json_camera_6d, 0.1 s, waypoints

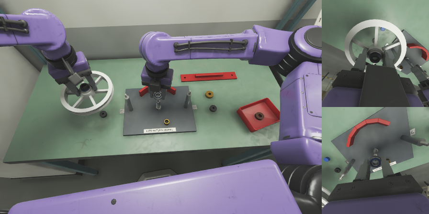R -11 -48 569, 0 49 87, 98 18 -10, 34. L -255 -64 511, 0 49 87, 90 -38 21, 47. Base. Head -9 61. Camera 597, 0 -48 -87
{"right": {"position": [-0.011, -0.048, 0.569], "rotation": [0.201, -0.856, 0.476, 0.980, 0.176, -0.098], "gripper": 0.034}, "left": {"position": [-0.255, -0.064, 0.511], "rotation": [-0.439, -0.785, 0.437, 0.898, -0.385, 0.212], "gripper": 0.047}, "base": [0.000, 0.000, 0.000], "head": [-0.158, 1.065]}

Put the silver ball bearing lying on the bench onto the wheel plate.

{"right": {"position": [-0.011, -0.037, 0.589], "rotation": [0.202, -0.856, 0.476, 0.979, 0.175, -0.099], "gripper": 0.000}, "left": {"position": [-0.255, -0.064, 0.510], "rotation": [-0.442, -0.783, 0.438, 0.897, -0.386, 0.215], "gripper": 0.037}, "base": [0.000, 0.000, 0.000], "head": [-0.153, 1.053]}
